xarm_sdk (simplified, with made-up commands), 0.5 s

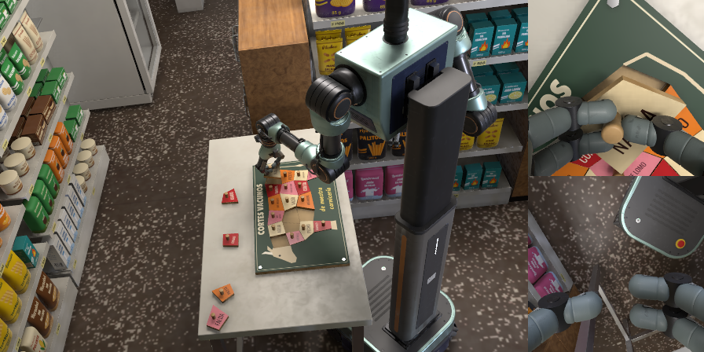R 218 -237 898, -4 4 -100, -51 86 6, 18, tips 0 -18 129, 12 17 131, -12 17 130. L 469 188 887, 10 2 -99, -6 -100 -2, 2, tips 0 11 130, 12 -8 131, -12 -8 131. Base. Camera -803 1048 2375, 60 -39 -70, -64 -76 -12
right.set_servo_cartesian([218.2, -237.1, 898.0, 176.7, -0.7, -149.5])
right.set_gripper_position(120)
right.move_thumb(0.0, -18.1, 129.0)
right.move_index(11.5, 16.7, 130.6)
right.move_middle(-11.5, 16.8, 130.5)
left.set_servo_cartesian([469.4, 188.3, 887.5, -178.7, -5.9, -3.6])
left.set_gripper_position(15)
left.move_thumb(0.0, 11.3, 129.6)
left.move_index(11.5, -8.0, 130.6)
left.move_middle(-11.5, -8.0, 130.6)
base.move(0.0, 0.0, 0.0)

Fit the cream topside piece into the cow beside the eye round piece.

right.set_servo_cartesian([217.9, -236.6, 898.2, 176.7, -0.7, -149.5])
right.set_gripper_position(122)
right.move_thumb(0.0, -18.3, 129.1)
right.move_index(11.5, 16.6, 130.0)
right.move_middle(-11.5, 17.3, 130.4)
left.set_servo_cartesian([472.0, 182.9, 883.5, -178.9, -6.2, -3.5])
left.set_gripper_position(2)
left.move_thumb(0.0, 10.0, 128.9)
left.move_index(11.5, -6.3, 130.0)
left.move_middle(-11.5, -7.7, 130.1)
